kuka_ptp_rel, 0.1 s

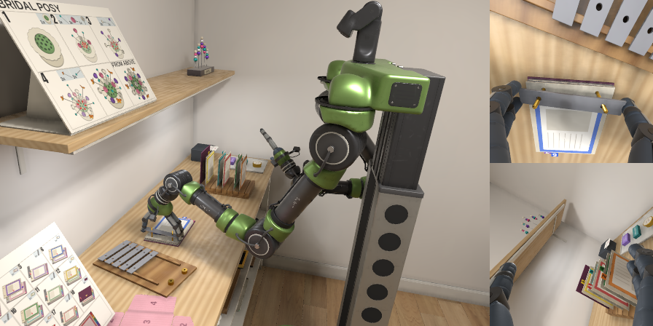R joints -9 -49 140 -147 -52 -92, 317 -354 292, 59 -79 17, -35 -43 -83, 126, tips 0 -81 142, 12 79 144, -12 80 144. L joints -17 21 91 -7 -72 -162, 632 51 42, 1 -10 -100, 100 -1 1, 126, tips 0 73 145, 12 -72 146, -12 -72 146. Torso joints 564. Base. Camera 155 1095 760, 17 -92 -36, -98 -20 6

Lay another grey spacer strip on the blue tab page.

L: PTP_REL {A1 -0.01, A2 -0.12, A3 -0.28, A4 -0.03, A5 0.41, A6 0.06}
L: GRIP(112.5)
